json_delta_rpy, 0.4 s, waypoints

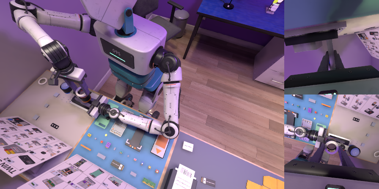R 368 -70 213, 0 0 -100, 32 -95 0, 57. L 382 -140 85, 15 -98 -8, 99 15 0, 20. Base. Camera 495 387 826, -41 -27 -87, -58 81 2

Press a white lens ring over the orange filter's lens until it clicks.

{"right": {"position": {"x": 0.5, "y": 2.8, "z": -20.0}, "rotation": {"roll": -3.4, "pitch": -0.3, "yaw": 0.0}, "grip": 0.36}, "left": {"position": {"x": 0.0, "y": 0.0, "z": -5.9}, "rotation": {"roll": 0.8, "pitch": 0.4, "yaw": -0.1}, "grip": 0.11}}
